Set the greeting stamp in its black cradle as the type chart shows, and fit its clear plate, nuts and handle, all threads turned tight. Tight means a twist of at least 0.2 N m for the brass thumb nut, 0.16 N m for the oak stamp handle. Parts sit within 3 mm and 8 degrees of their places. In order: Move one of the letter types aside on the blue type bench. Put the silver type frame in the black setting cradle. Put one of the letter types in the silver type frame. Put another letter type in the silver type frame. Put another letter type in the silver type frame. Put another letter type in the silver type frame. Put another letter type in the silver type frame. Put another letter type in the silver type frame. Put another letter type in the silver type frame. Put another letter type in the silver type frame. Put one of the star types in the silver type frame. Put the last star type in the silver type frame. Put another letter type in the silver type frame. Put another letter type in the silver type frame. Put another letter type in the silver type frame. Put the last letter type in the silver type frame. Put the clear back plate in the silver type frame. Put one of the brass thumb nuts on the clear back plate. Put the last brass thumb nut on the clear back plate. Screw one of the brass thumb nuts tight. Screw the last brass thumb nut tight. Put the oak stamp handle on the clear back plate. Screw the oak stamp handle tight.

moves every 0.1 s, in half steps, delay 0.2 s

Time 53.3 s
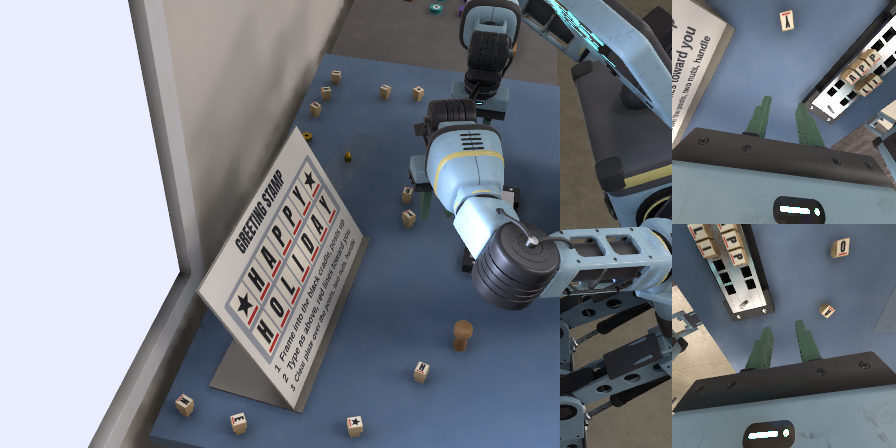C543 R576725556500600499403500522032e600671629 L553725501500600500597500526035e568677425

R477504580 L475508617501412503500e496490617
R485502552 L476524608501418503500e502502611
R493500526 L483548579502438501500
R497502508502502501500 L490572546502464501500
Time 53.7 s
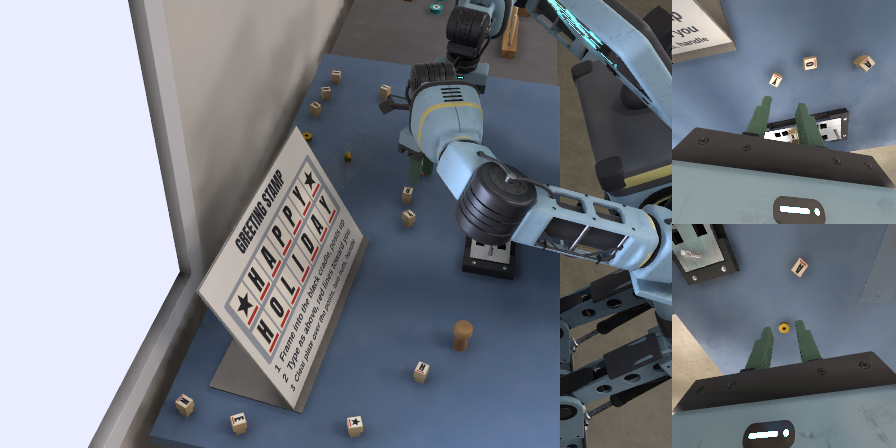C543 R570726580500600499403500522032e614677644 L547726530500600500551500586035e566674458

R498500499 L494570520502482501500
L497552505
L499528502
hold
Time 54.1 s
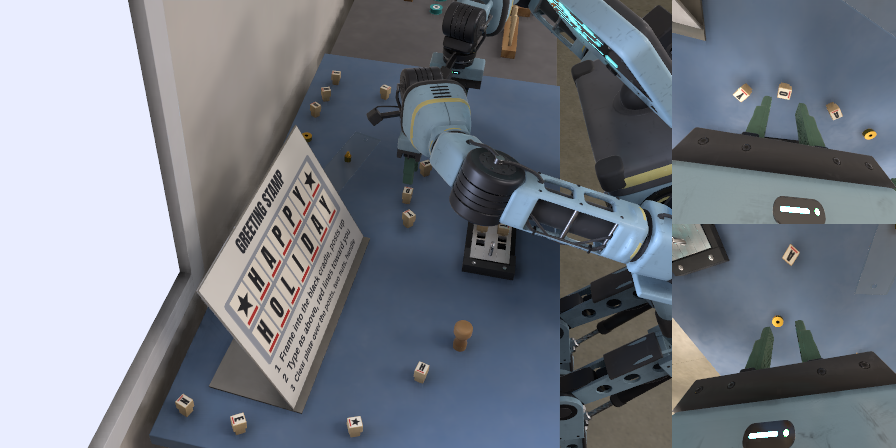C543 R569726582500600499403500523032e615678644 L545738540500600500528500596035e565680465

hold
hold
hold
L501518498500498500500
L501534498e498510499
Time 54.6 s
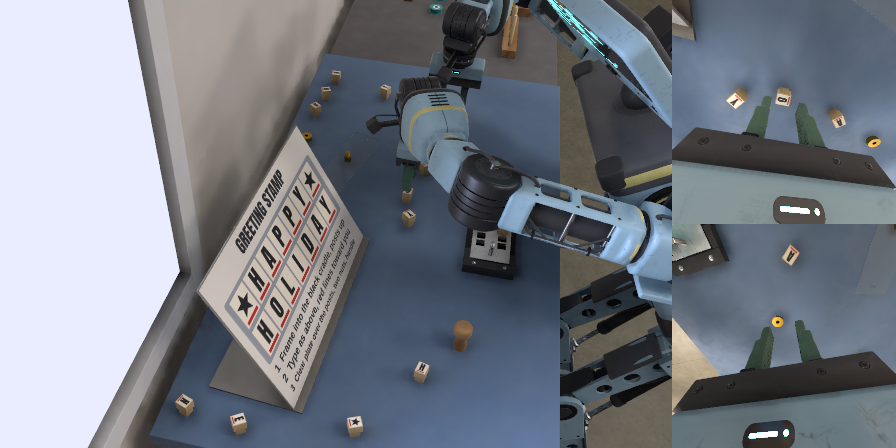C543 R569726582499600500403500523032e615678644 L545742540499600500528500596035e565682465

L498538499
L500534500500500500475
L500522500
hold
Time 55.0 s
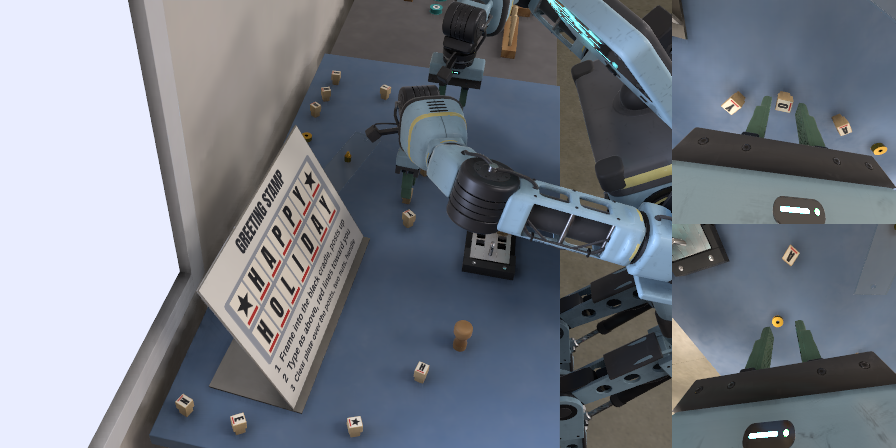C543 R569726582499600500403500523032e615678644 L545748540499600500527500596035e564685465

hold
L500496500
L500482500
L504464498500502500500
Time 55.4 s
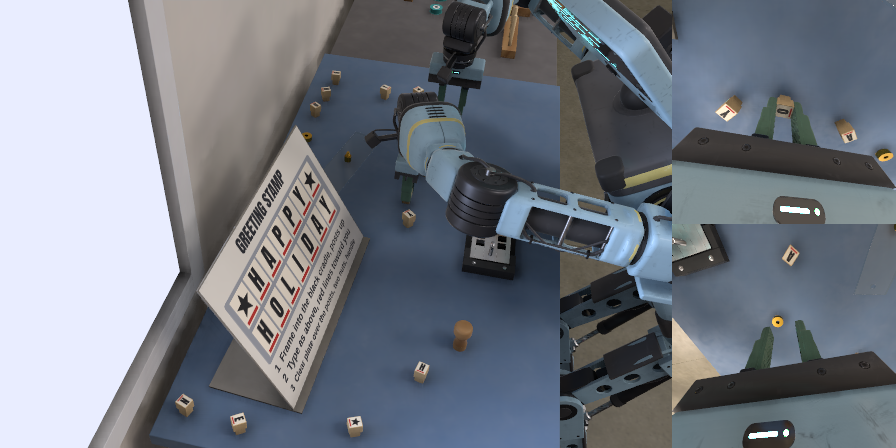C543 R569726582499600500403500523032e615678644 L545750540499600500527500596021e564686465

L514442490500514500500
L530428479500528500500
L560444458500554500500e500464448
L587474439498580499500e500476426
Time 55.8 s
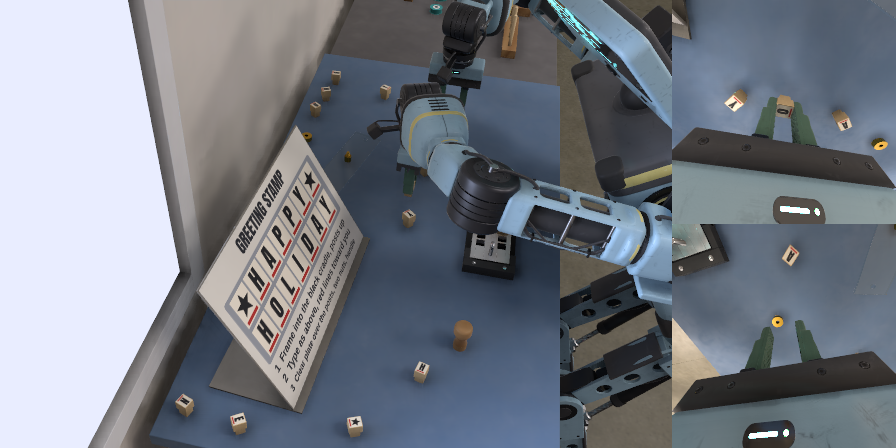C543 R569726582499600499403500523032e615678644 L546743539499600501531500595021e564683463

L598492430498592499500e500492426
L601500427499596497500e502498430
L602500430499598497500e503504436
L602502430498596499500e505508448
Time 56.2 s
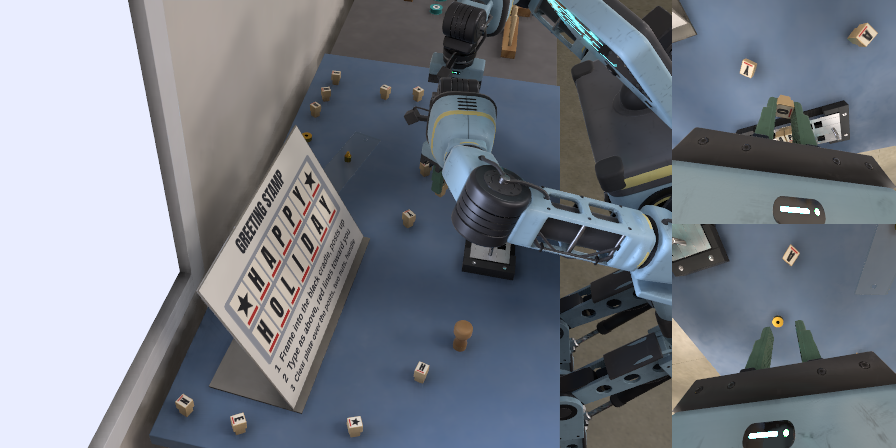C543 R570726582499600499403500523032e615678644 L563735527499600501576500565021e564677449

L592504435498586499500e505510456
L575506446498572499500e504508467
L548518466498544499500
L520526487499520497500
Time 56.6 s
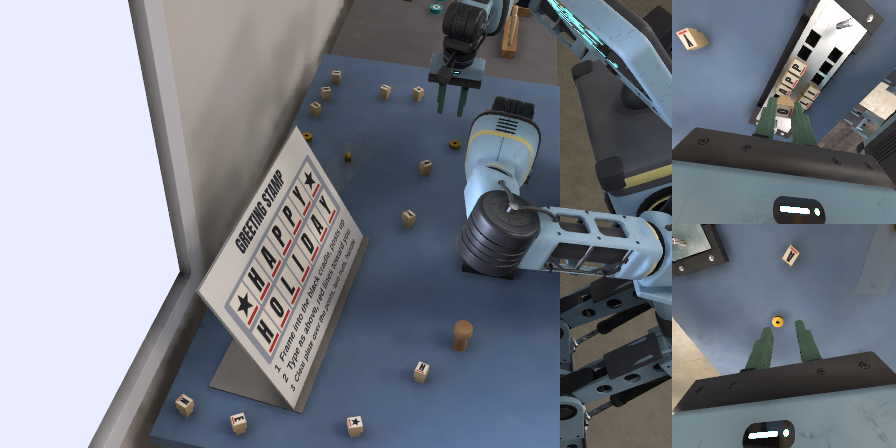C543 R569726582499600499403500523032e615678644 L584735512499600501600501500021e565678436

L507520497
hold
hold
hold
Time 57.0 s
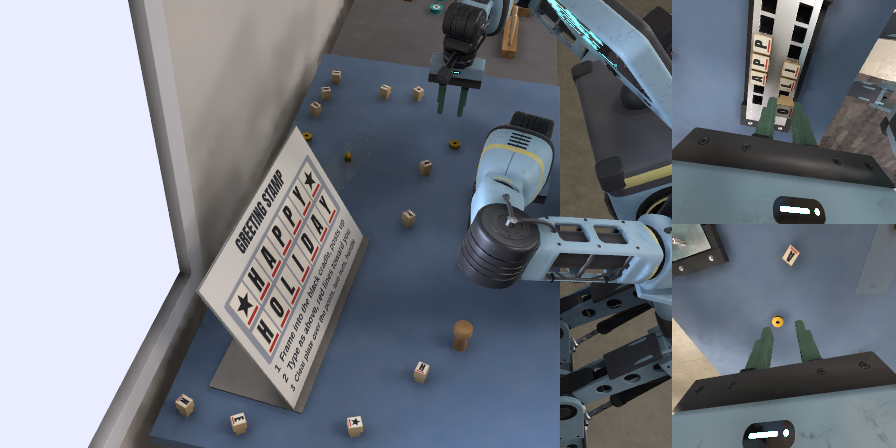C543 R569726582499600499403500523032e615678644 L590739507500600501598500479021e565681434

L500514500
L498526499
L498530499
L499528502
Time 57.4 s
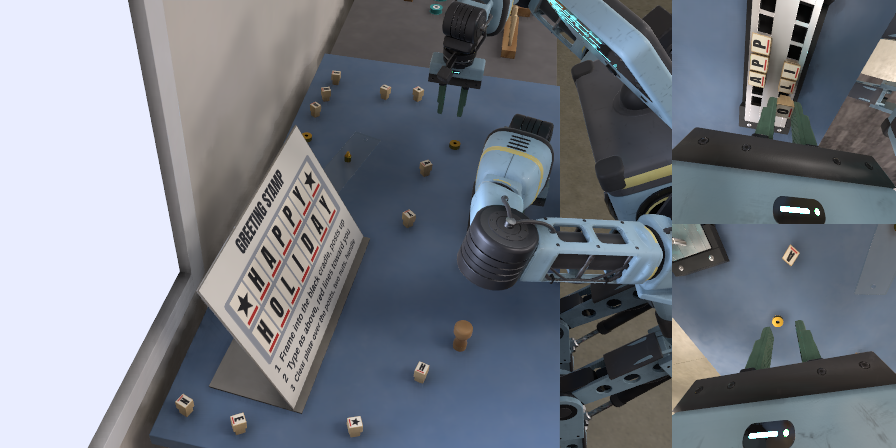C543 R569726582499600500403500523032e615678644 L590741507500600501598500479021e565682434

L502526501
L500520500
L500514500
L500508500500500500511
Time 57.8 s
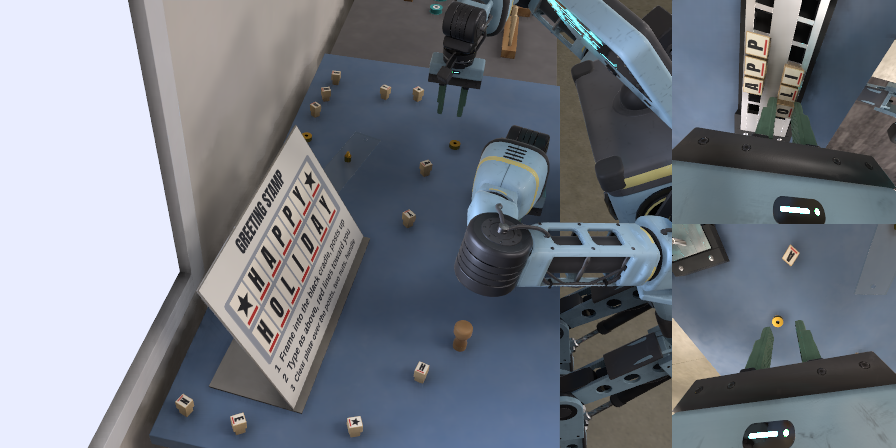C543 R569726582499600500403500523032e615678644 L590748507500600501598500479021e564686434

hold
hold
hold
R500500500500502500503 L500496500
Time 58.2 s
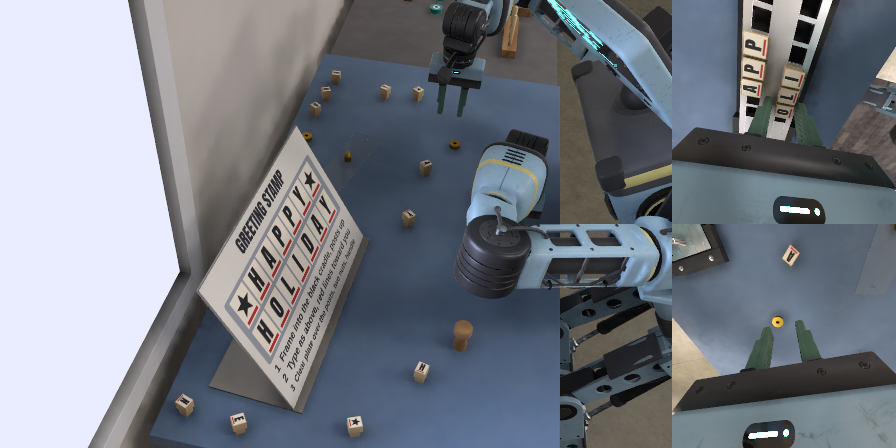C543 R569726582499600500403500523032e615678644 L590749507500600501598500479032e564687434

R498500496500514500500 L500482500
R495500492500530500500 L498462499
R490498486500550500500e494498498 L491436496e508456491
R487498480500570500500e485482486 L479418491
R485498476500584500500e481474478 L451418480
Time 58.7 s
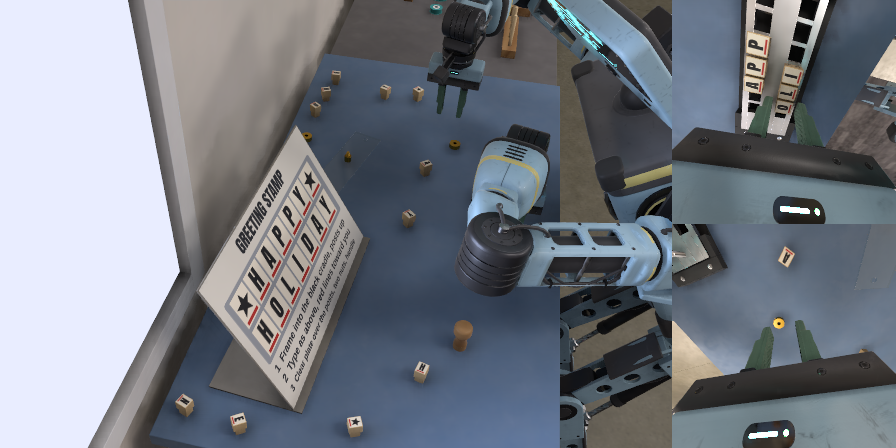C543 R569726581499600500406500534035e614677643 L590745507500600501598500479032e564685434

R483496475500594500500 L422432466
R484498473501598498500 L401462458500500500500
R483496475500600500500 L392488454
R483498475500598500500e484478478 L399502457
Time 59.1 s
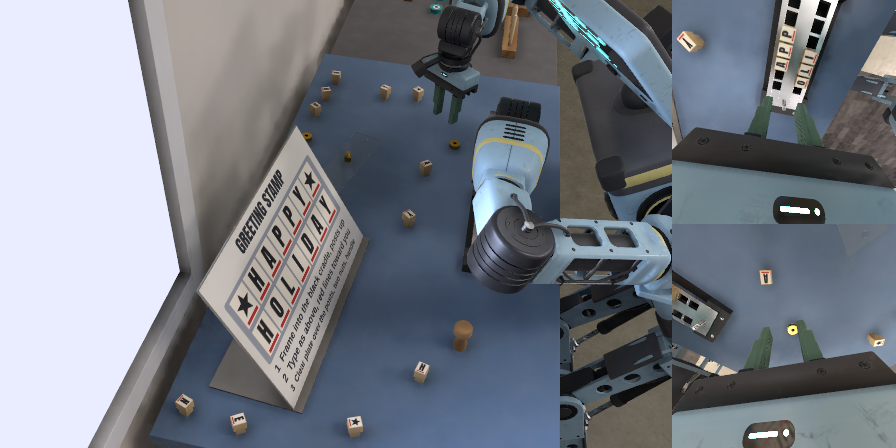C543 R566725576499600500443500582035e610674639 L580727503500600501598500479032e568676426

R483498475500598500500e483476475 L412504463
R484496473500598500500e481478471 L436506473
R483498475500600500500e483482475 L459506483
R483512475500598500500e481486474 L479502491
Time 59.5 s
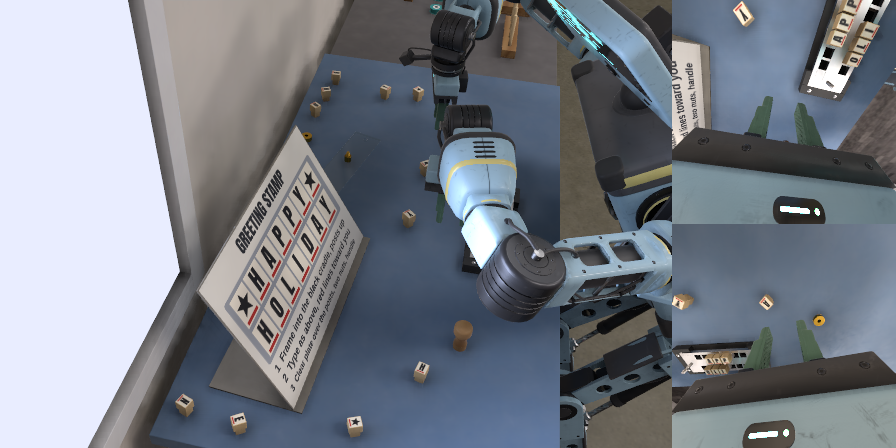C543 R561725570500600500524500597035e604668632 L556726492501600501598500479032e571681417

R485530476500590500500e481496478 L494500498
R490556482500568500500e479510482
R493576488500542500500e480522490
R496566495499520502500
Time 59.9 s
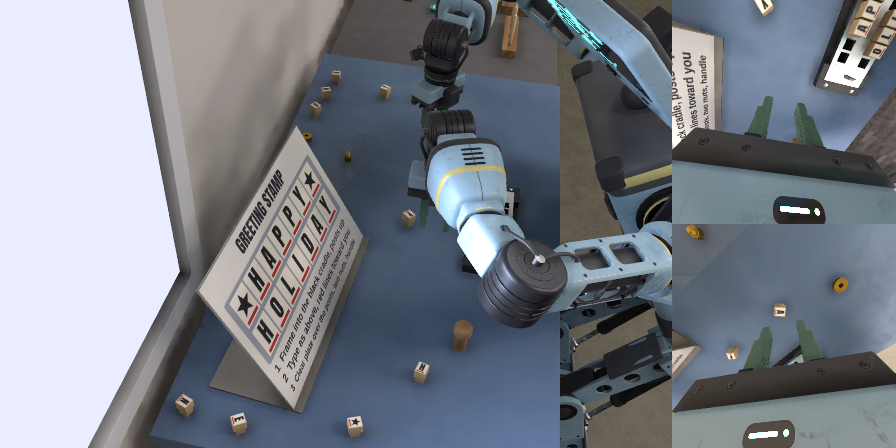C543 R558728565500600500577500563035e601667628 L552726491500600500598500479032e571681416

R498544499499506502500
R500522500
R503506499500500500500
hold
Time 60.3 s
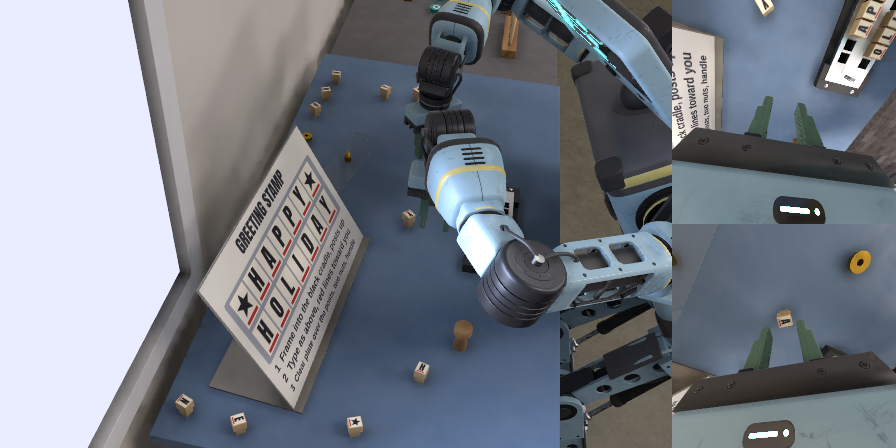C543 R557741563499600500589501546035e597671627 L552727491500600500598500479032e571681416

hold
R499516502
R499534502500498500500
R500540500
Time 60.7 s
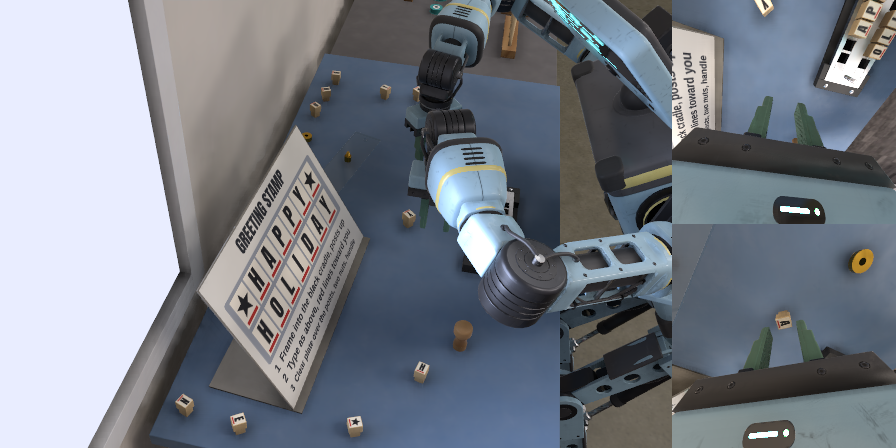C543 R557742563499600500589501546035e597671627 L552726491500600500598500479032e571681416

R500534500500500500475
R500520500500500500500
hold
hold
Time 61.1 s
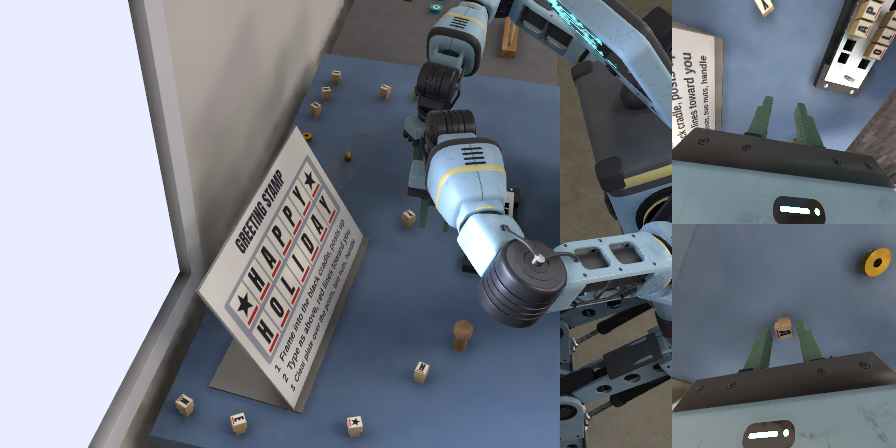C543 R557750564500600500588501547025e596676627 L552727491500600500598500479032e571681416

R500498500
R500482500
R501462498500496500500
R511438490500480500500
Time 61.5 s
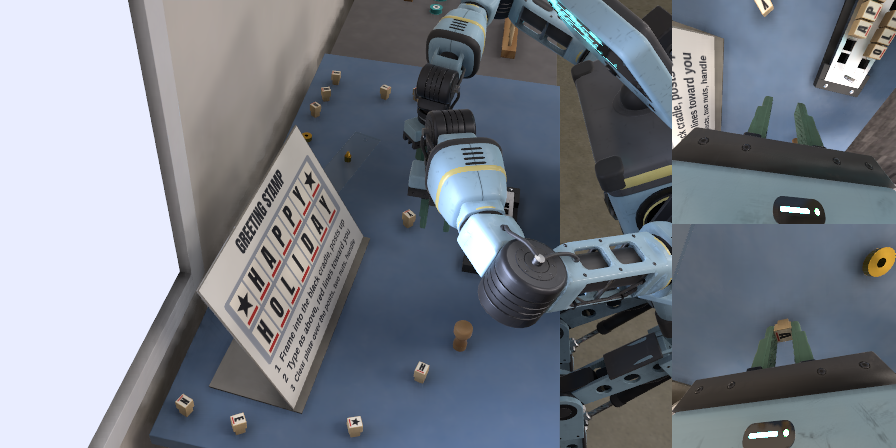C543 R557750563500600500588500547021e596676627 L552727491500600500598500479032e571681416

R523426479500460500500e510462495
R537446464500434500500e504470491
R548478455500410500500e493490486
R555496452501402498500e484500480
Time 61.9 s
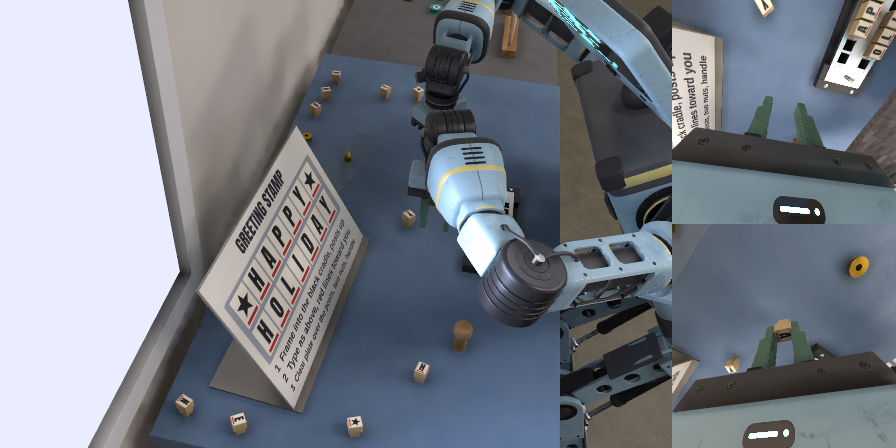C543 R561736560499600500575501566021e598670627 L552726491500600500598500479032e571681416

R556498450500400500500e482502476
R554500449500400500500e480502475
R553500451500402500500e478504472
R554500449498402499500e477504466
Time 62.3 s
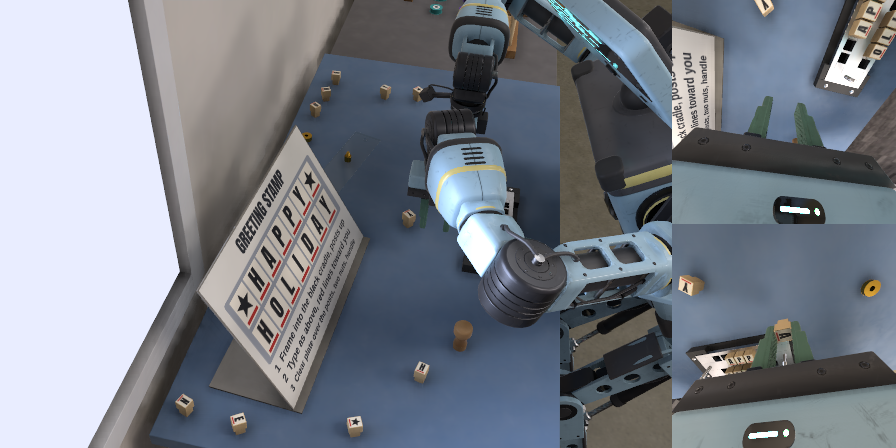C543 R572735549499600500510500600021e595669622 L552727491500600500598500479032e571681416

R556500450498400499500e476506463
R556500450500402500500e473508457
R553500451500402500500e474504452
R547502456500410500500e477504454
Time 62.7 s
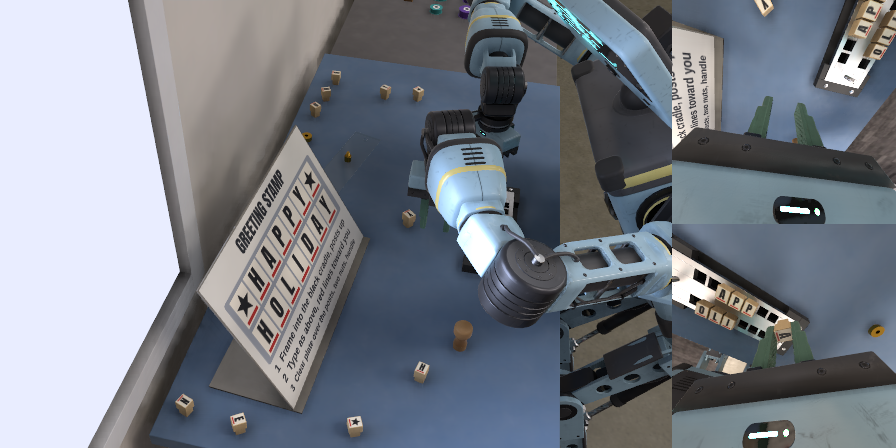C543 R584735538499600500438500579021e590669615 L552727491500600500598500479032e571681416

R541504462498424499500e481506459
R528516475498452499500e485512471
R512526489500478500500e487520482
R504520498500492500500e494514491
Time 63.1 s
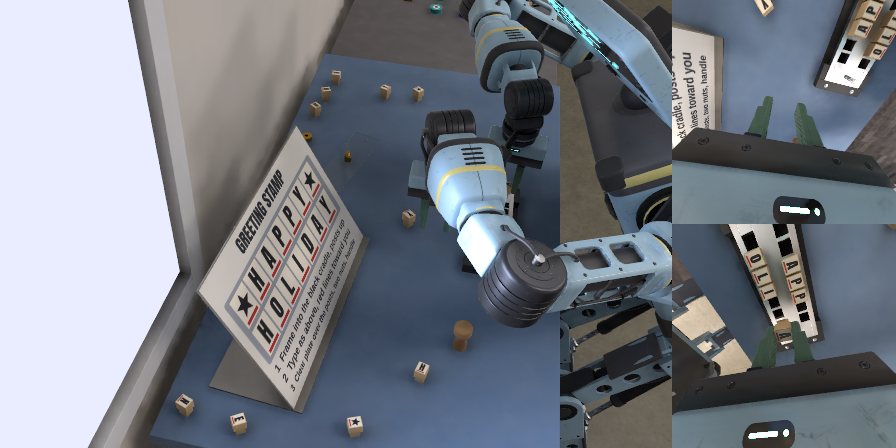C543 R594736528499600500403499525021e583671603 L552727491500600500598500479032e571681416

hold
hold
hold
R501512498
R501526498
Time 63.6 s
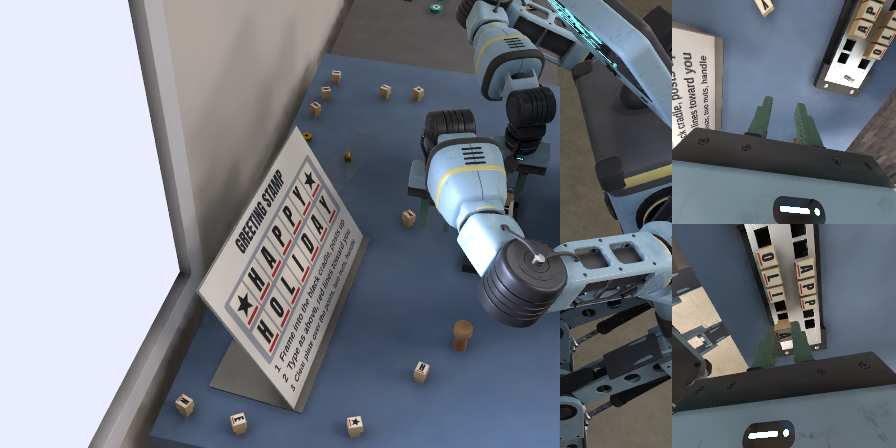C543 R595739528499600500402499521021e583673603 L552726491500600500598500479032e571681416

R500530500
R500530500
R500526500
R500522500
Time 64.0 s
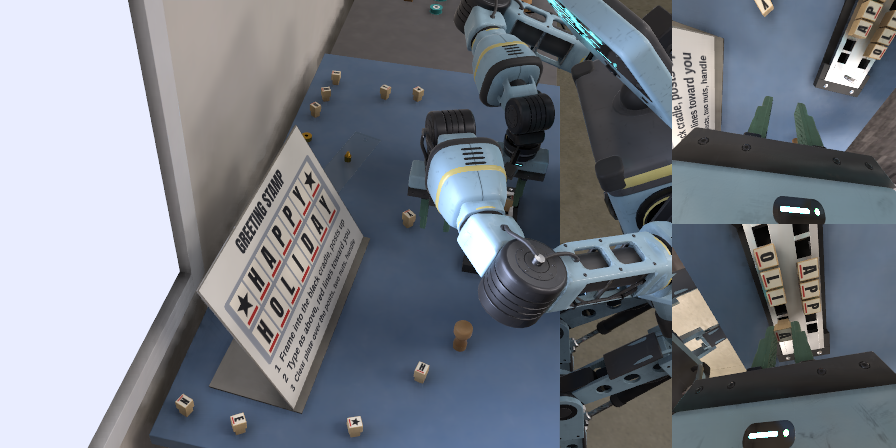C543 R595743528499600500402499522021e582675602 L552727491500600500598500479032e571681416

R500514500
R500506500500500500511
hold
hold
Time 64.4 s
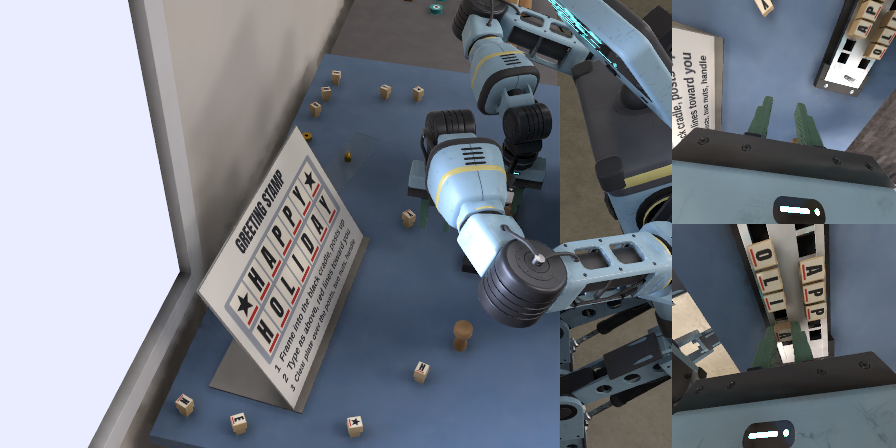C543 R595748528499600500402499522021e581678601 L552727491500600500598500479032e571681416

hold
R500498500 L500500500500498500503
R500482500 L498500506500486500500
R500462504500502500503 L496498514500472500500
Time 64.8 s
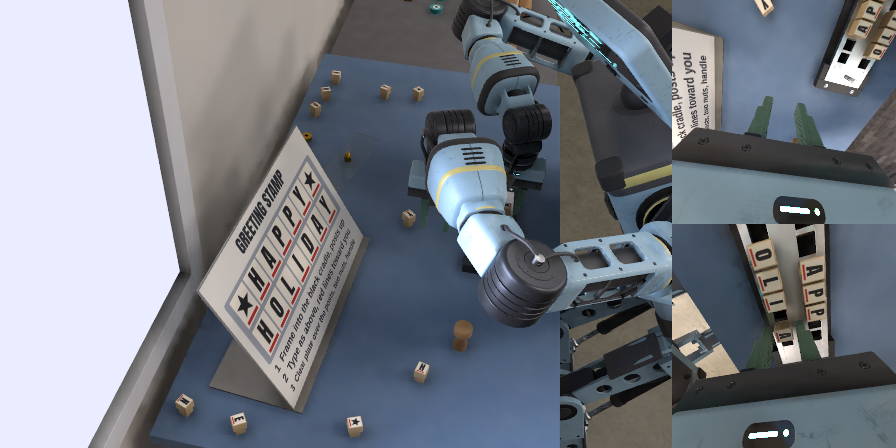C543 R595748528499600500402499522032e581679601 L552727491500600500598500479032e571681416

R492442523500504500500 L495498523500452500500e494486520
R483432549500508500500 L492498531500432500500e493484526
R471454581500514500500e550482592 L490498538500416500500e490484534
R461482608501520498500e564504612 L489498543500408500500e489484543
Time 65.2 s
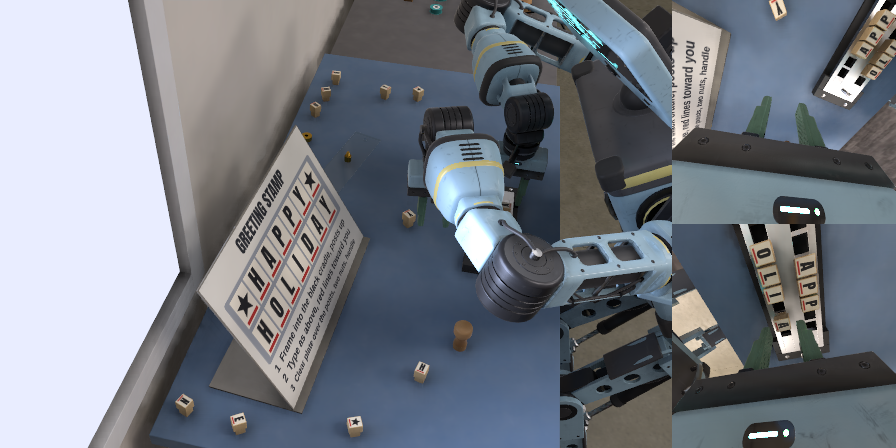C543 R594741530499600500403499523035e583674605 L551726494500600501600500501035e570679419

R458498621501522498500e574520614 L488496545500404500500e490482546
R457500622500520500500e581526607 L489496543500402500500e494484543
R457500622502520501500e587528594 L487496542500402500500e492484542
R458502621502522501500e583528577 L487498542500404500500e495484544
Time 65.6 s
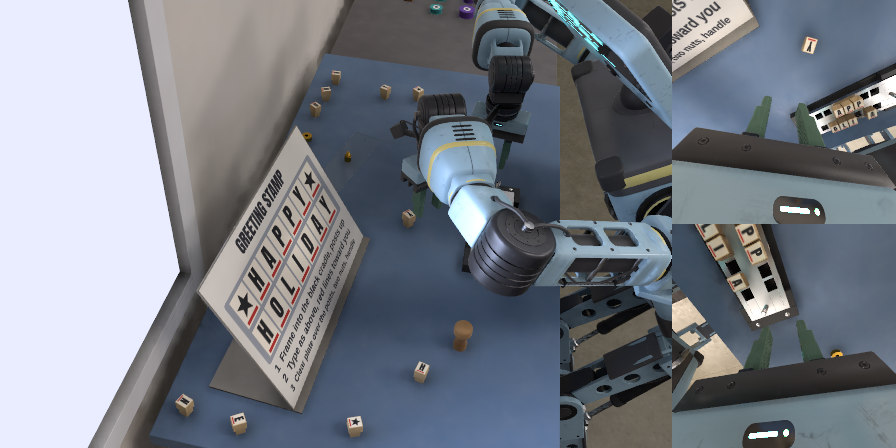C543 R586734555500600499407500538035e602676633 L549726504500600500570500571035e567675430

R458502621502522501500e582528565 L489498543500404500500e496486543
R457500622502522501500e576526551 L489500543500404500500e498486544
R457500619503522499500e567522540 L489512543500406500500e498490544
R456500621501522498500e557520530 L490530538500410500500e496500540
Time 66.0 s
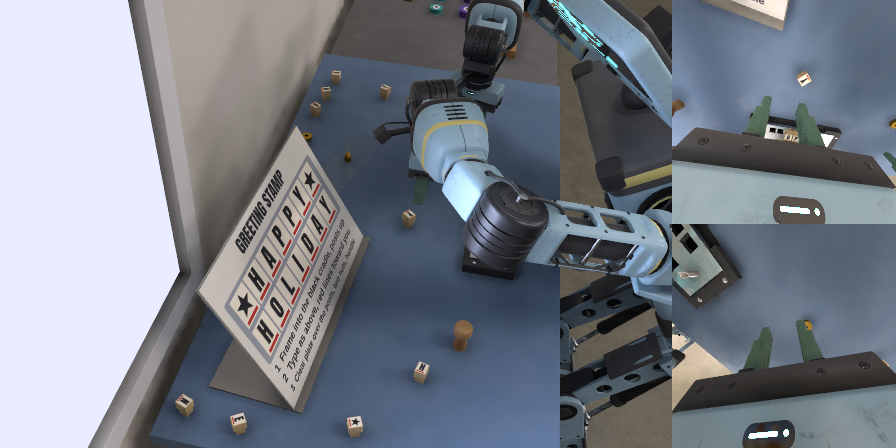C543 R577734582499600499415500552035e621682648 L547725514500600500504500600035e566671440

R456502621500520500500e550516522 L492556528502436501500
R457502619502520501500 L495574516502462501500
R457500619502522501500 L498564506500482500500
R458500618502520501500 L498538503
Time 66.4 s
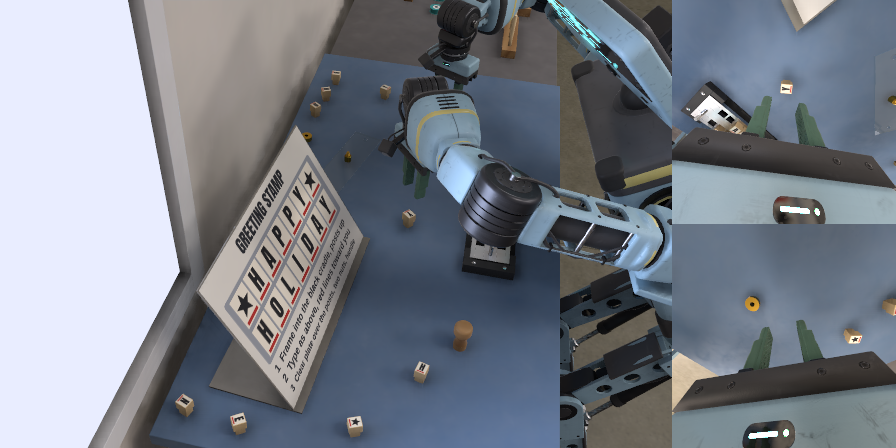C543 R569735605500600499423501564035e630685653 L545732521500600500452500588035e566673446

R464512605502518501500 L500522500
R469524585503516499500
R480534549
R489536517502502501500e500502500
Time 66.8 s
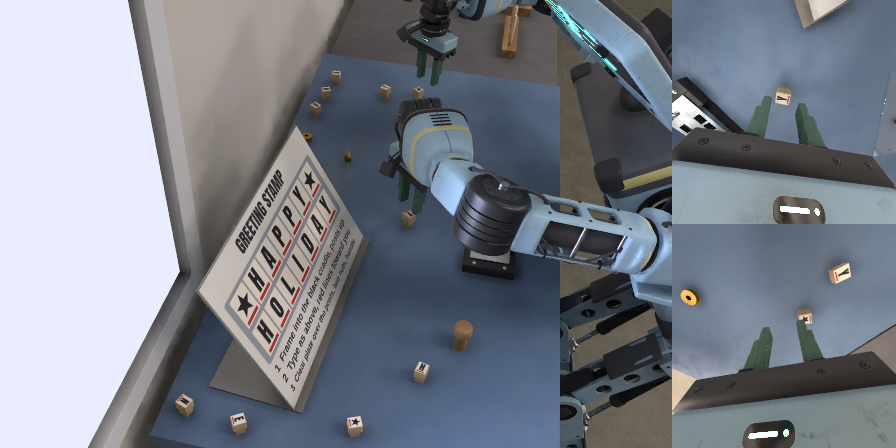C543 R561736631500600499434501575035e634688655 L544742522500600500445500584035e564678447

R495522504
hold
hold
R499500497
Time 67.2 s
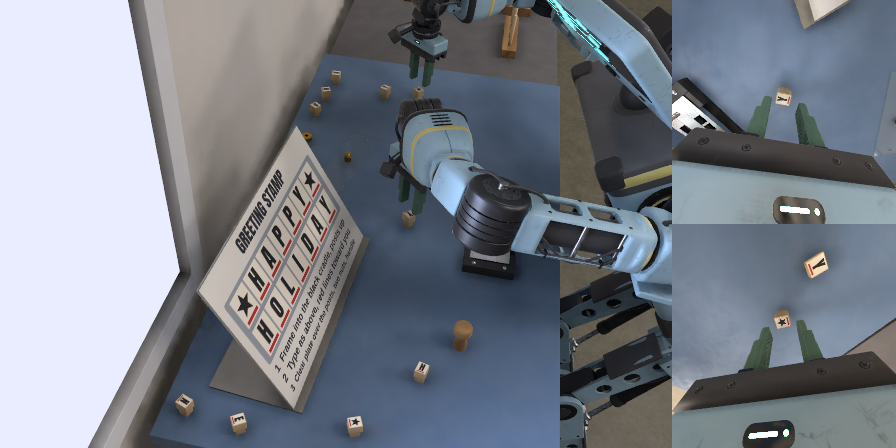C543 R559742638500600499437500578035e634689655 L544742522500600500445500584035e564678447

L499502502500498500500
L500516500500496500500
L500532500500496500500
L498538499
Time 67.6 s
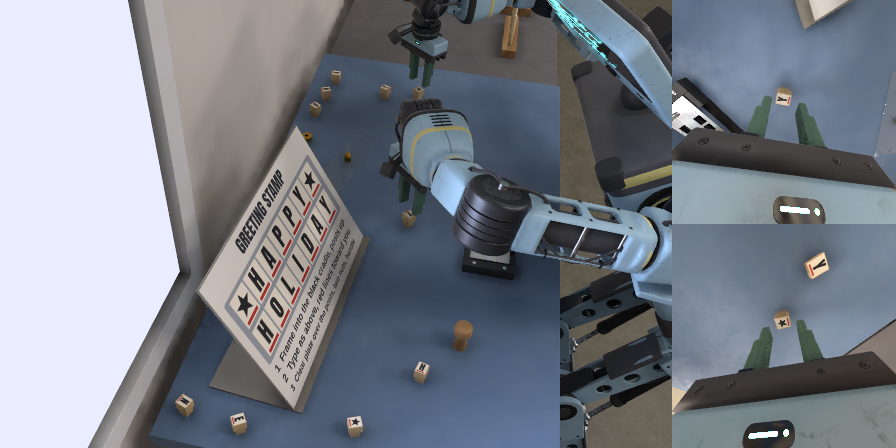C543 R559742638500600500437500578035e634689655 L544742522500600500445500583035e564678447

L500534500500500500475e498512499
L500520500e499506502
hold
hold
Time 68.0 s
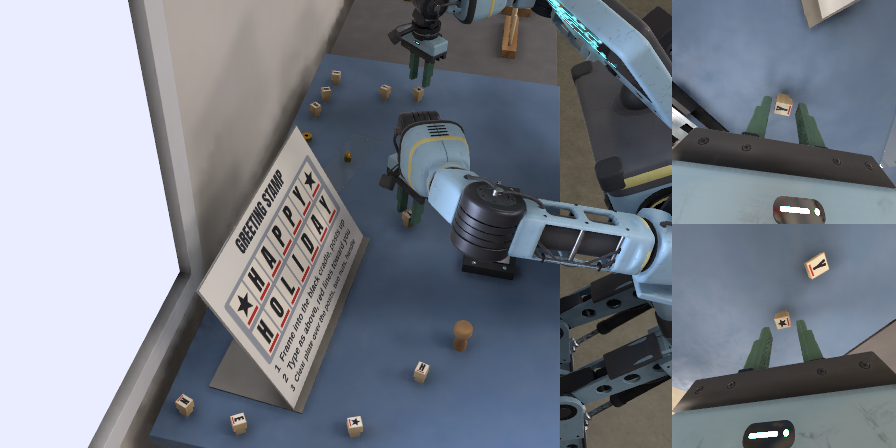C543 R559742638500600500437500578035e634689655 L544750522500600500444500583027e563682448

L500498500
L500484500
L503464499500502500500
L511438502500518500500
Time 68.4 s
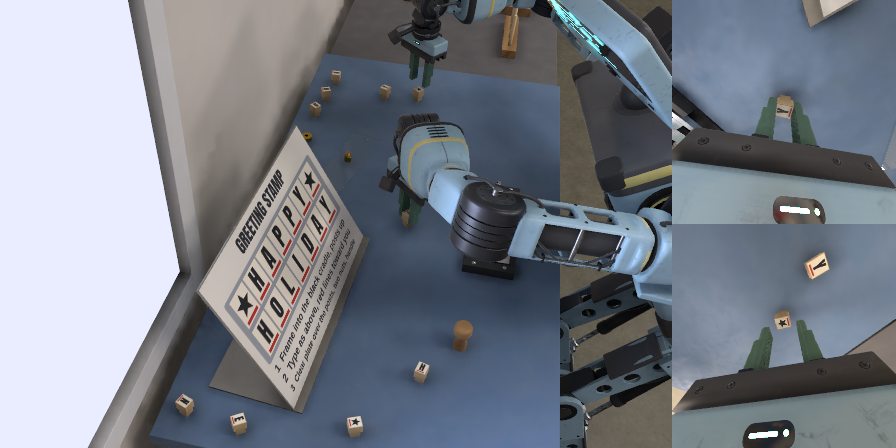C543 R559742638500600500437500578035e634689655 L544750522500600500444500583021e563682448

L523426505500538500500e509460497
L540446509500564500500e508470495
L550474511500588500500e503490499
L556492512500596500500e498504506
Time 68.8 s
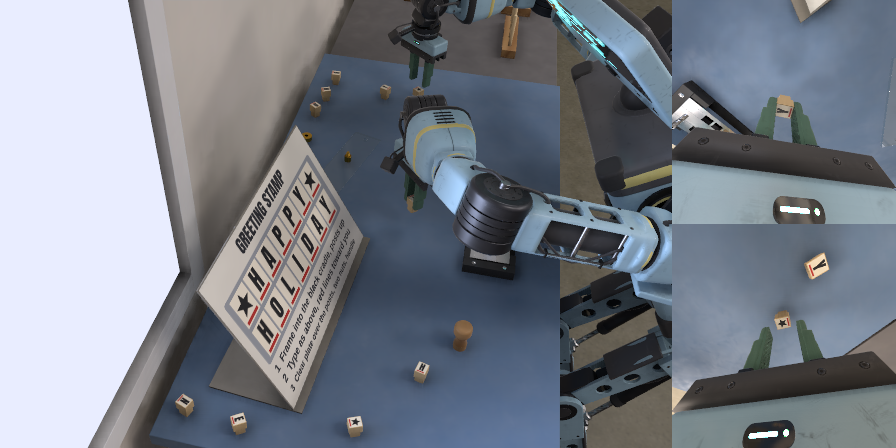C543 R559742638500600500437500578035e634689655 L548737522499600501462499593021e565675447

L556498512498596499500e498508503
L556502512498598499500e497508508
L556500512500598500500e498508511
L556500512500598500500e498508511
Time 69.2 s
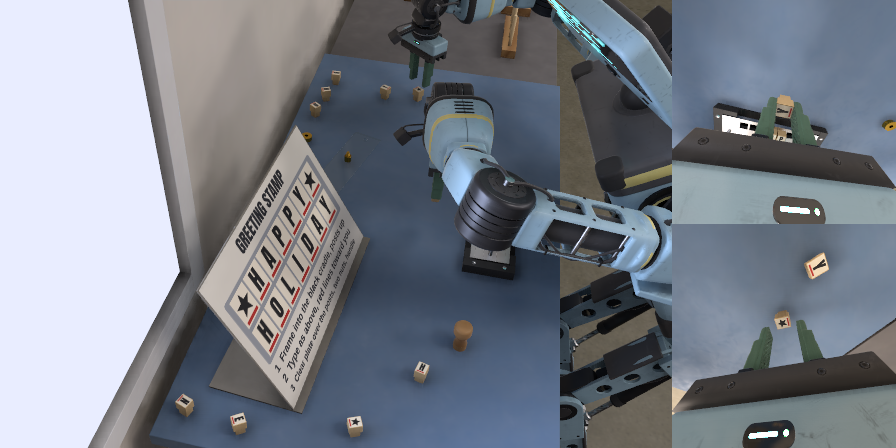C543 R559742638500600500437500578035e634689655 L559735525499600500525500597021e565675447

L558502513500598500500e498508518
L558500513500598500500e497508515
L555500511498596499500e498508518
L550502511498588499500
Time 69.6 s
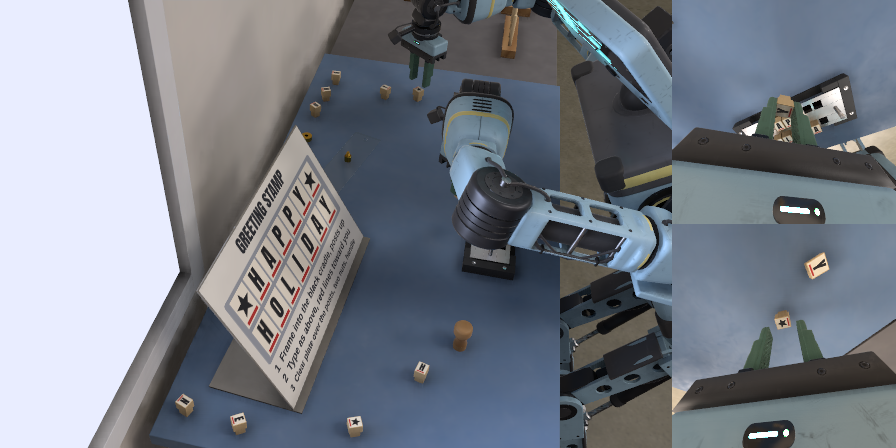C543 R559742638500600500437500578035e634689655 L571735527499600501585500553021e564677450

L543504511500572500500
L527516506500546500500
L513526501500522500500
L504518500501508498500
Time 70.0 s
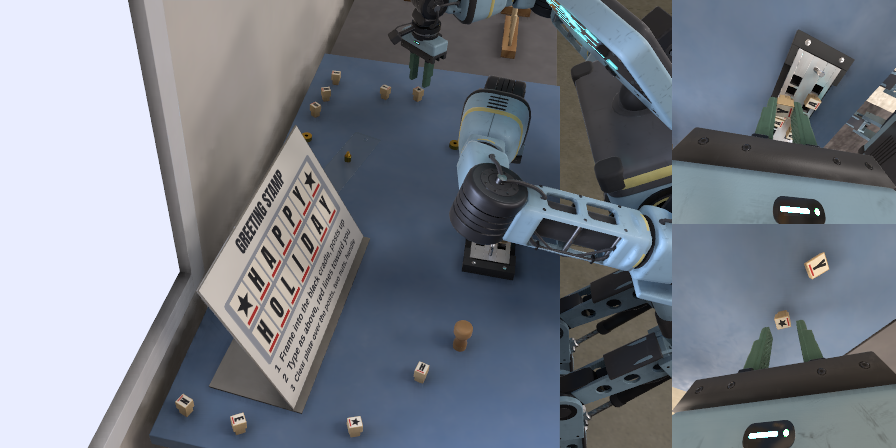C543 R559742638500600500437500578035e634689655 L583736530499600500599501486021e564680455

L500506500
L498500499500500500500
hold
hold
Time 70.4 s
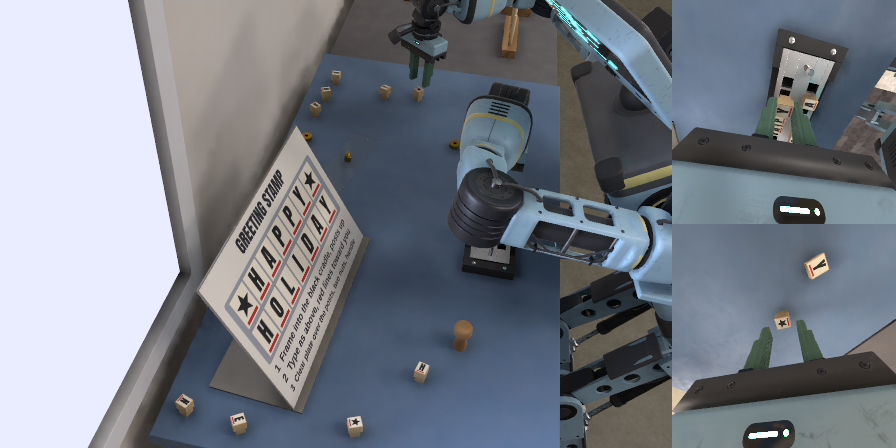C543 R559742638500600500437500578035e634689655 L584739530500600501598500479021e564682455

hold
L500514500
L503526499
L503530499
R500502500 L500528500
